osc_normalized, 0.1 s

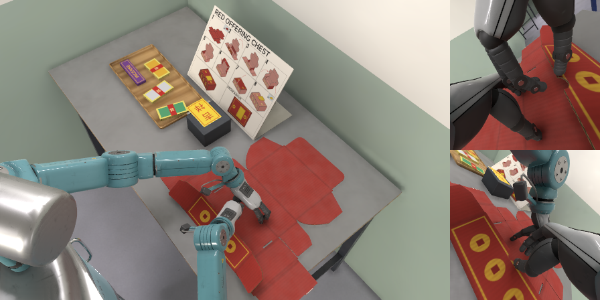R 525 -18 64, 14 7 -99, 91 37 16, 20, tips 18 31 123, 21 65 124, 4 67 124. L 602 -10 16, 2 0 -100, -34 94 -1, 87, tips 9 3 124, 21 -98 126, 3 -100 125. Base. Camera 207 -404 1173, 35 45 -83, 78 -62 -1

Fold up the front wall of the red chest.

[-0.079, 0.000, 0.050, 0.010, -0.024, -0.007, 0.24, -0.004, -0.013, 0.001, 0.000, 0.007, -0.002, 0.000, 0.000, 0.000, 0.000, 0.000, 0.000, 0.000, 0.000, 0.000, -0.51, -0.001, -0.006, 0.003, 0.000, 0.000, 0.000, 0.000, 0.000, 0.000, 0.000, 0.000, 0.000]
